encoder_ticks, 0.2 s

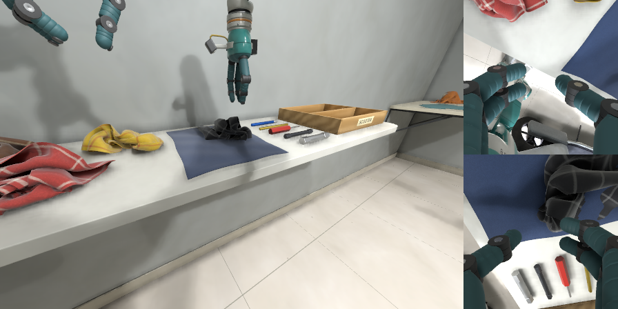R joints 108 45 -70 60 91 -97 39, 629 -162 131, -1 -1 -100, 100 0 -1, 40, tips 0 -29 146, 12 28 147, -12 28 147. L joints 130 59 -86 101 -65 88 19, 468 97 225, 0 -1 -100, 64 -77 1, 30, tips 0 24 146, 12 -23 146, -12 -23 146. Torso joints 423. Base. Head -15 25. Camera 191 -24 168, 87 -23 -42, -26 -97 0
3281,2555,1252,2726,3088,949,2490,40,0,-29,146,12,28,147,-12,28,147,3533,2719,1071,3195,1303,3055,2259,30,0,24,146,12,-23,146,-12,-23,146,423,0,0,2048,1877,2333

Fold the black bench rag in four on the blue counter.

3281,2532,1249,2700,3077,959,2522,40,0,-29,146,12,28,147,-12,28,147,3533,2719,1071,3195,1303,3054,2260,30,0,24,146,12,-23,146,-12,-23,146,423,0,0,2048,1877,2333
